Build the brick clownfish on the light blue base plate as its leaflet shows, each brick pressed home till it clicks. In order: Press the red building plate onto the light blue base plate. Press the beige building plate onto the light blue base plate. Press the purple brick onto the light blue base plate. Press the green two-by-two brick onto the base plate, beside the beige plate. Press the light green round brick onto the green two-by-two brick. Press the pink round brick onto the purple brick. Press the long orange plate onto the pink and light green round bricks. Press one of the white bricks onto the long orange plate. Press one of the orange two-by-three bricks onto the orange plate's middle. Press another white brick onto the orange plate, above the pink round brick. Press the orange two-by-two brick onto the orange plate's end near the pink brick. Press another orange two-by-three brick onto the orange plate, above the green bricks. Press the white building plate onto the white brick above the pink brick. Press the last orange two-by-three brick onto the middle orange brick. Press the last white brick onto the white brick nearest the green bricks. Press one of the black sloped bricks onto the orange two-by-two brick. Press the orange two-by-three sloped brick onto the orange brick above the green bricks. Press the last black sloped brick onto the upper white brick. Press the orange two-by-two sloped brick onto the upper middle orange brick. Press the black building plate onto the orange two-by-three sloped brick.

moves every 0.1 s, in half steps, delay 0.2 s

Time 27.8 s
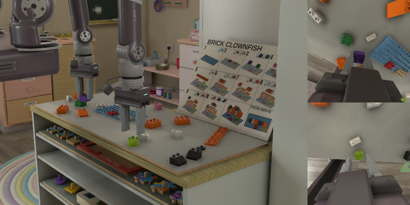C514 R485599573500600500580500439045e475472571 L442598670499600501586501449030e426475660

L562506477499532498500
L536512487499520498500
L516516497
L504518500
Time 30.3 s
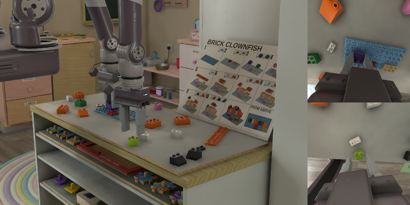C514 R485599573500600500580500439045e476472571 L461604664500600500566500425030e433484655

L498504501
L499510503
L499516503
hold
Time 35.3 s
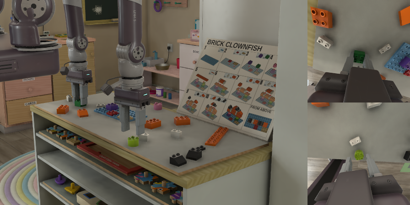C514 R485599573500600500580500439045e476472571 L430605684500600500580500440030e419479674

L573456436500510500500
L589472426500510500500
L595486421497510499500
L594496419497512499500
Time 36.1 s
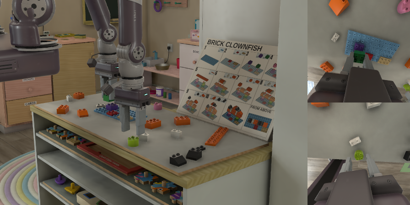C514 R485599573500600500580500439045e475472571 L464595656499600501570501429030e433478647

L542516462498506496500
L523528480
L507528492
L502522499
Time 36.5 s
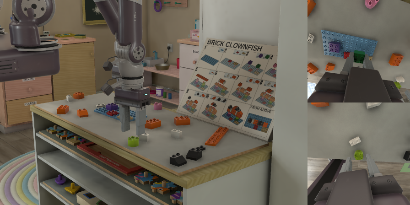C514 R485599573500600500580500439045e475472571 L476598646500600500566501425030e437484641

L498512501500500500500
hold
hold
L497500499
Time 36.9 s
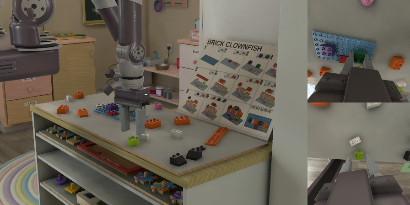C514 R485599573500600500580500439045e475472571 L477602645500600500566500425030e438487641

L497504499
L497506499
L496504500
L494504501
L494504501
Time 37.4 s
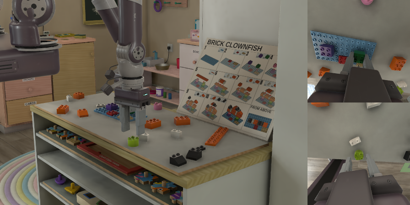C514 R485599573500600500580500439045e475472571 L477603645500600500566500425030e438488641

L497502499
L501500497
L499502498
L496504500
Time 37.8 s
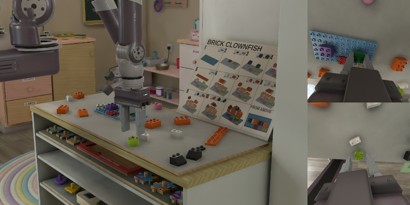C514 R485599573500600500580500439045e475472571 L477604645500600500566500425030e439489641

L496510502
L496516502
R498498501 L496514502
hold
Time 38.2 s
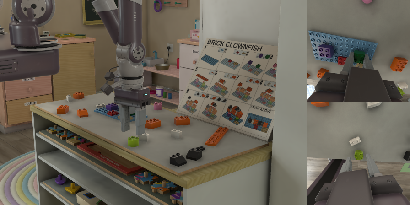C514 R485599573500600500580500439045e476472571 L477605645500600500566500425030e439490641

hold
R498506501 L496504502
R499514498500498500500 L496500502
R499522498 L496498502
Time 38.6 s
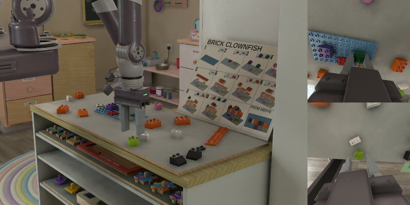C514 R485599573500600500580500439045e476473571 L477605645500600500566500425030e439490641

R496526500 L496498500500500500516
R496524502
R498520501
R497514499
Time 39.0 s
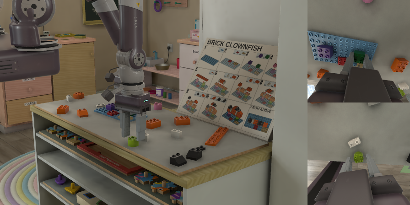C514 R485604573500600500580500440045e476479571 L477605645500600500566500425044e439490641

R497506499500500500500 L498498501
hold
R498500501
R498500501500500500460
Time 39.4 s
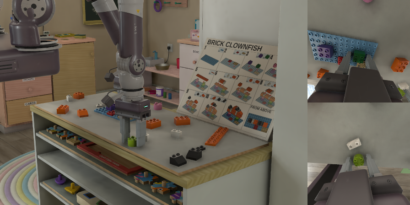C514 R485607573500600500580500440045e476481571 L477605645500600500566500425046e439490641

R497498499500500500460
R497498499500500500469
hold
hold
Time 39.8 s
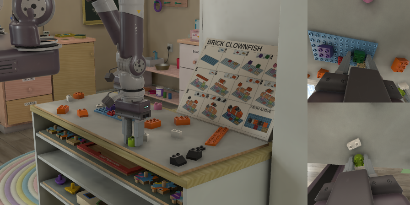C514 R485607573500600500580500440030e477481571 L477605645500600500566500425046e439490641

hold
R497486504 L498486501
R496472511 L496472500
R494456529499502498500 L485452505500496500500
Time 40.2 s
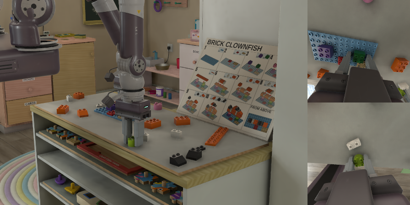C514 R485607573500600500580500440030e477480571 L477604645500600500566500425046e438489641

R491448551500504500500 L470438512500492500500
R487458579500506500500 L444446523500484500500
R485476603500508500500 L423464533500474500500
R483490617501510502500 L401482544498466501500
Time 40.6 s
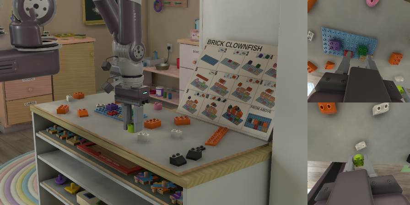C514 R484597584500600499578499438030e474471581 L470593648500600500571500429046e434477643

R484498623503510501500 L384494550498462501500
R483504626502510499500e498504559 L376498551501458502500e464468549
R479504626502512499500 L373498550501458502500
R479500630500512500500 L373498550501458502500
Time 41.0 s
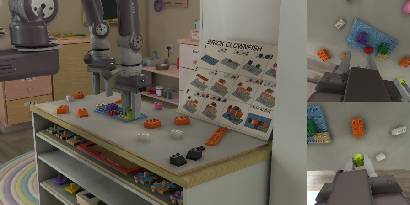C514 R482596610500600500573500432030e471470601 L447591658501600500587499451046e425468652

R484498628502510499500 L375500549501460502500
R485500612503508501500 L390500544501464502500
R488500590503508501500e485516523 L409500537500470500500e463496560
R492500562 L437500526500478500500
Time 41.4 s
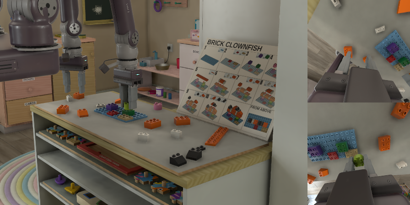C514 R479596636500600499568499427030e462474614 L422591668500600500598500478046e415464664

R495502536 L460498515501486502500
R498508514 L480498505
R502512504502502499500
hold
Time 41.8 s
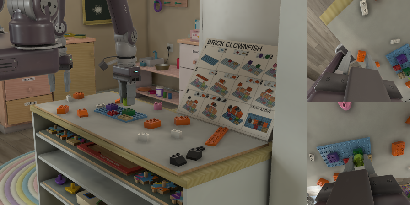C514 R478596646500600500566500425030e460478618 L412591672500600500599500489046e410464671

R499502498
hold
R499498498
hold
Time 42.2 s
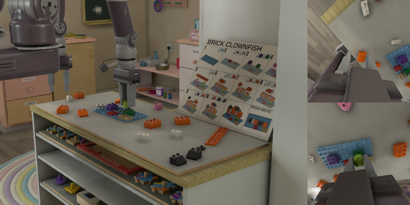C514 R478598646500600500566500425030e460479618 L412591672500600500599500489046e410464671

hold
R501498497 L501500497
R502498495
hold
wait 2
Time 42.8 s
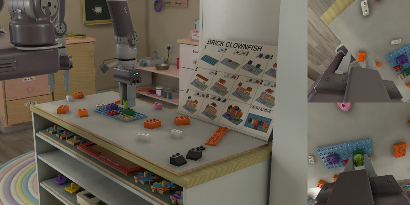C514 R478598645500600500566500425030e460479618 L413591672500600500599500489046e410464671

R498502501
R498506501
R498506501
R499506498
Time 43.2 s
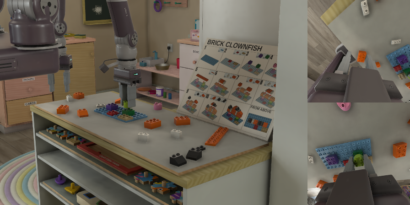C514 R478599646500600500566500425030e460480619 L412591672500600500599500489046e410464671

R499506498
R502504499
R497502499
hold
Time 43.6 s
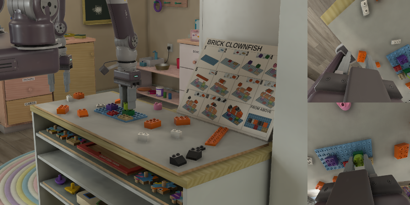C514 R478600646500600500566500425030e460481619 L412591672500600500599500489046e410464671

R496500495
R499500494
R500500496
R499504498
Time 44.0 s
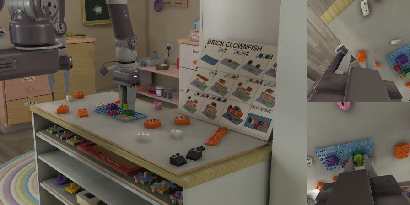C514 R478600646501600500566500425030e460481619 L412591672500600500599500489046e410464671

R500510500
R500516500
R500516500
hold
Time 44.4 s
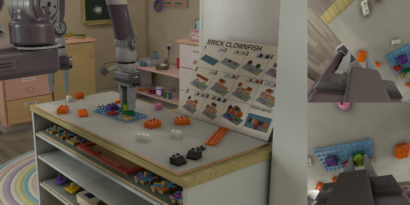C514 R478601646500600500566500425030e461482619 L412591672500600500599500489046e411464671

hold
R499504498 L502498499
R499500498500500500516
R500498500
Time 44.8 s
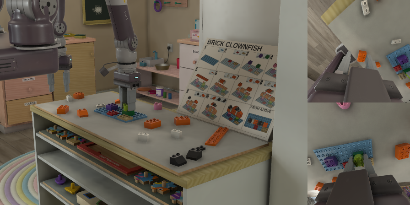C514 R478601646500600500566500425030e461482619 L412591672500600500599500489046e411464671

hold
hold
R499496498
R507490505500494500500
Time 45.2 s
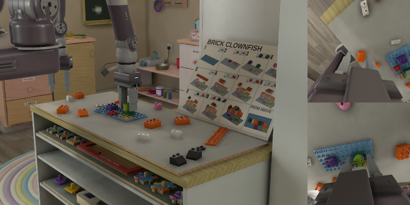C514 R478601646500600500566500425046e460482619 L413591672500600500599500489046e410464671

R519484515500488500500
R536486534500478500500
R550494549500466500500
R567498565500454500500
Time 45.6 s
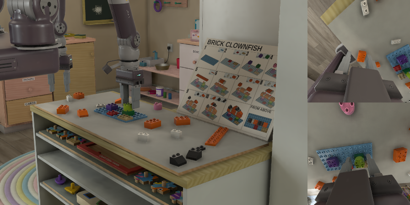C514 R482599650500600500573500431046e462482619 L413591672500600500599500489046e411464671

R578498573500448500500
R573498569502452499500
R561498557502460499500
R543498539502472499500
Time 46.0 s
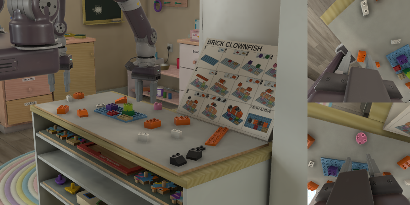C514 R498599665499600499592500461046e467495622 L413591672500600500599500489046e410464671

R527498523502484499500
R512500510
R501500502501498497500
hold
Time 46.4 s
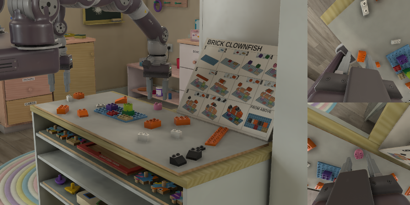C514 R504598671499600499597501474046e469505623 L413591672500600500599500489046e410464671

hold
hold
hold
R501504497
R501514497
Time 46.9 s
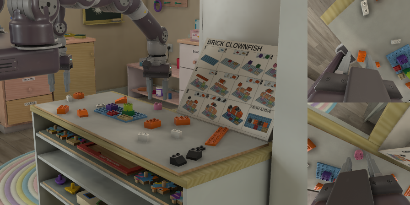C514 R504599671500600500597500474046e469505623 L413591672500600500599500489046e410464671

R499522498
R499528498
R499528498
R498522496
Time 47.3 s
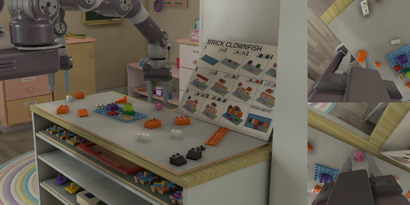C514 R505603671500600500597500474046e469510623 L413591672500600500599500489046e410464671

R498514496
R499506498
hold
hold
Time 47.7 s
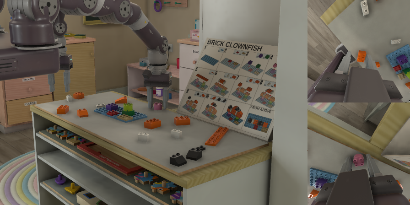C514 R505607671500600500597500474046e469514623 L413591672500600500599500489046e410464671

R499498498500500500460
R499498498500500500460
R498498496500500500465
hold
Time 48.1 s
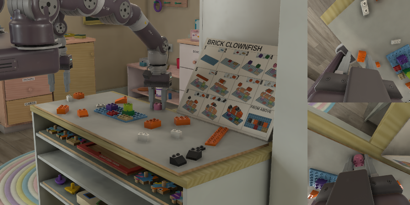C514 R505607671500600500597500474030e469514623 L413591672500600500599500489046e410464671

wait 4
R497498499
hold
hold
R498498496
